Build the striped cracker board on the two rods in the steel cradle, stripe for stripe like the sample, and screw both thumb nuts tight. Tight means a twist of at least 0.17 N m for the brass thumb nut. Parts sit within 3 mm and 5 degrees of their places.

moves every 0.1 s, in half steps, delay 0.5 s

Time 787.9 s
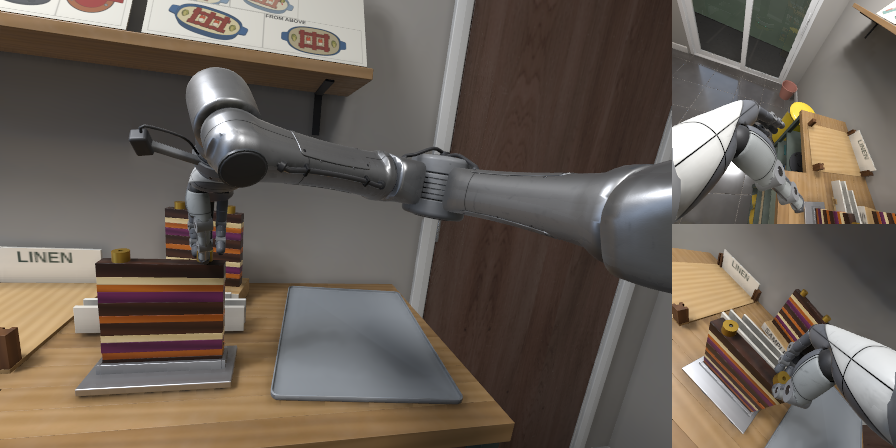C513 R454546370500600500457500590016t516533634i525564635m507566635r489560631e547513379 L410508289488559580586467538104t509510633i525388635m507387635r489387631e409478181

R507498501497408500500t499496500i500504500m500504500r500504500
R509496502499390501500t499494500i500508500m500507499r500509500e594520530
R506496503499386501500t499496500m500506499r500509500e591520525
R504498501499384501500t500499500m499503500r500510500
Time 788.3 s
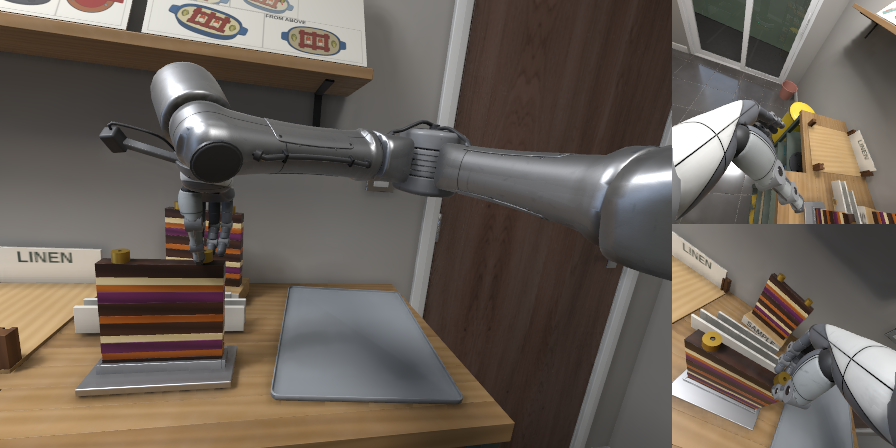C513 R453546370500600500487500599019t515531634i526565635m507568636r489560631e541503377 L410508289488559580586466538104t509510633i525388635m507387635r489387631e409478181

R504498501497386503500
R503496503497390503500
R503496503497392503500
R501496501497392503500
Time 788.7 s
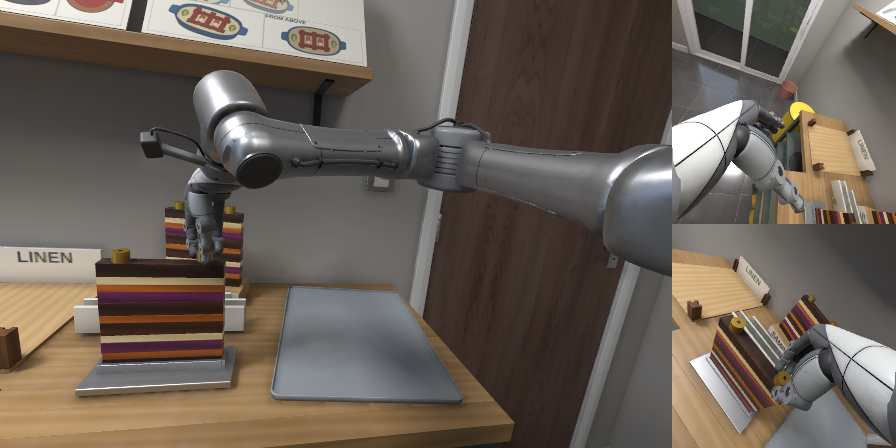C513 R454546370501600500431501573029t515527634i525571635m507573635r489567631e558503382 L411508289488559580587467537104t509510633i525388635m507387635r489387631e409478181

R501496501497390503500
R500496500496388502500
R499496499496388502500t500502500i500499500m500498500r500499500
R500496497497386500500t501505500i500495500m500495500r500495500
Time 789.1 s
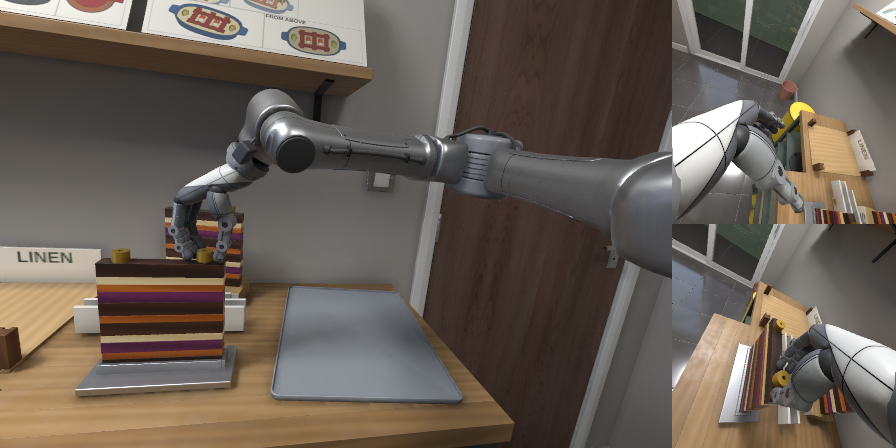C513 R454546370502600501400502501031t515527634i525574635m506575636r489575631e566503384 L410508289488559580586467538104t509510633i525388635m507387635r489387631e409479181

R500496497500392500500m500495500e380500457
R501496496499430499500t501504500i500495500m500494500r500495500
R501496496499480499500t501503500i500495500m500494500r500495500
R506500500501540499500t500503500i499500500
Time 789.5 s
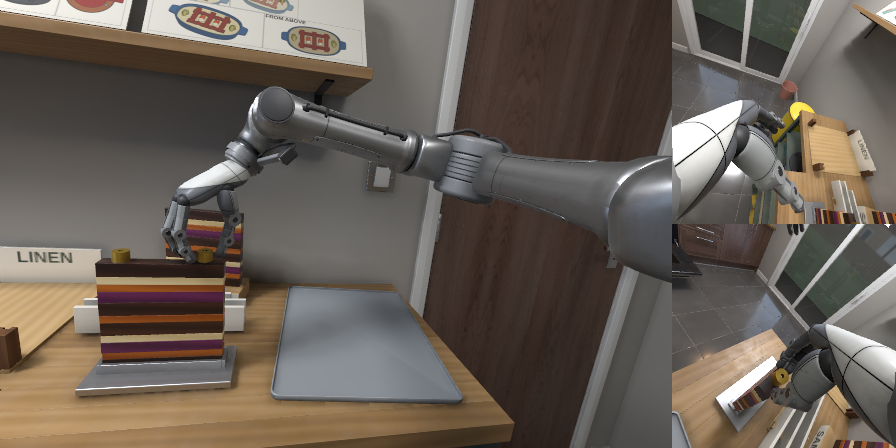C513 R454546371500600501422501437031t515527634i525574635m506575636r489575631e558506382 L410508289488559580586467538104t509510633i525388635m507387635r489387631e409479181

R507498501501586499500t499500500i499499500m500499500r500496500e585500531
R508498500500610500500t501510497i499494498m500498498r500495500
R506498500500614500500t502519494i499487496m500496498
R503498497500612503500t502522492i499487495m500495497
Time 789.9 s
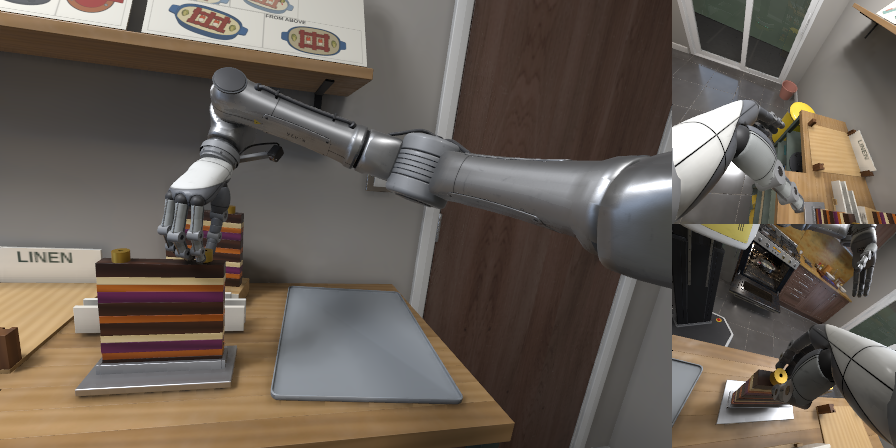C513 R454546370500600499481499402020t516532634i525568635m506568636r489569631e539507376 L410508289488559580586467538104t509510633i525388635m507387635r489387631e409478181

R501498496500610503500t501520493i498487495m500495498
R501498496500608503500t501519494i498487496r500499500
R501498496500608503500t501518494
R500498494502610504500t501518494i498488496m500496499
